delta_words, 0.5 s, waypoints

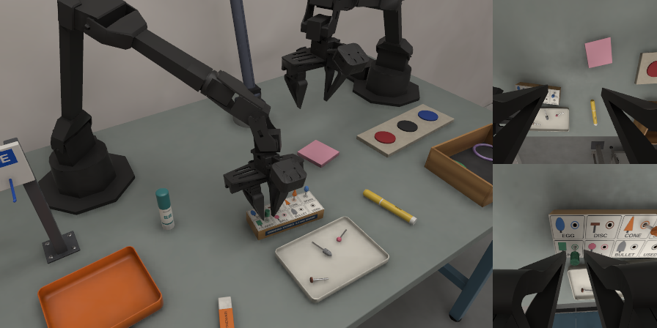R 39 544 528, 10 97 -23, 89 2 45, 22. L 138 396 711, 0 100 -2, 88 1 47, 66. Camera 596, 0 62 78, 100 1 0

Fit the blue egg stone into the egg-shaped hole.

R right 5 up 26 away 2 ccw 4 tipleft 1 L right 0 tipaway 0
